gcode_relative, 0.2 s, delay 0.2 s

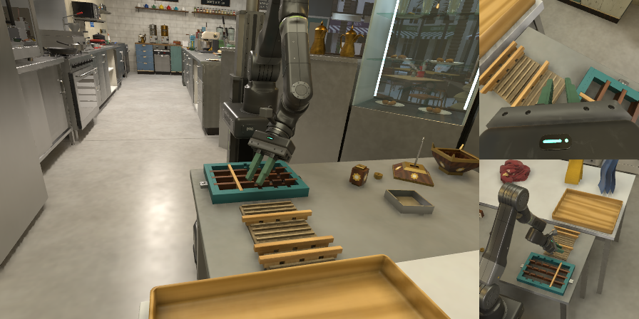R 576 -170 71, 41 -53 -74, -79 -61 0, 23. Base. Camera 1187 -381 396, -89 24 -39, 24 97 6

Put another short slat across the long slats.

G91 G1 X17.0 Y3.9 Z-0.2 A0.3 B-0.1 C-7.7 S23.1
